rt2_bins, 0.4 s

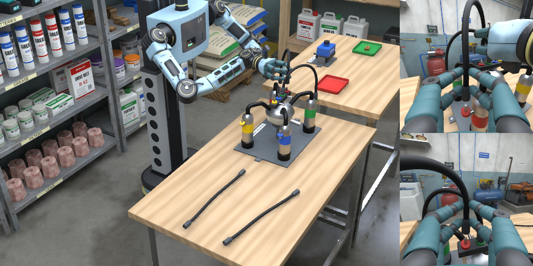R 652 -98 291, 97 -23 1, -23 -97 3, 6, tips 18 -11 131, 19 12 131, -19 12 131, -19 -13 130. L 568 11 223, 88 -47 0, -47 -88 -1, 6, tips 18 11 131, 19 -12 131, -19 -13 131, -19 12 130. Base. Camera 1445 -1766 1179, -51 67 -54, 82 58 -5

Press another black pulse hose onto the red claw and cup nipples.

0 127 128 114 126 127 128 255 128 128 128 128 128 128 128 128 128 128 128 128 128 128 113 128 126 128 255 128 128 128 128 128 128 128 128 128 128 128 128 128 128 128
